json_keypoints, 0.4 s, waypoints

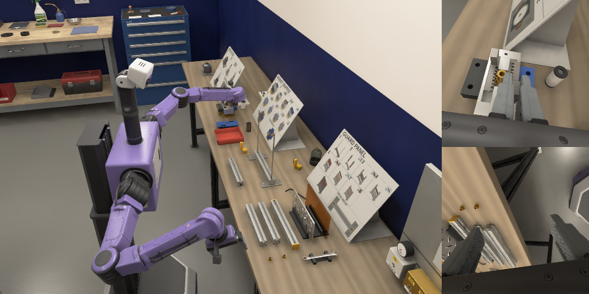R 417 -418 117, 32 29 -90, -94 -1 -34, 94. L 491 778 105, -14 81 -56, 99 16 0, 11. Base. Camera 365 -1338 1138, 2 84 -54, 100 -4 -2
{"right": {"points": [378.0, -452.5, 224.9, 470.5, -417.3, 136.3, 363.4, -419.0, 97.1]}, "left": {"points": [507.3, 680.5, 172.5, 506.3, 780.8, 104.8, 475.5, 775.6, 104.9]}, "base": [0.0, 0.0, 0.000]}

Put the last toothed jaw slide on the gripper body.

{"right": {"points": [377.8, -453.0, 224.7, 470.3, -417.8, 136.0, 363.2, -419.5, 97.0]}, "left": {"points": [505.2, 679.5, 170.8, 498.7, 779.0, 103.2, 478.8, 775.7, 103.3]}}
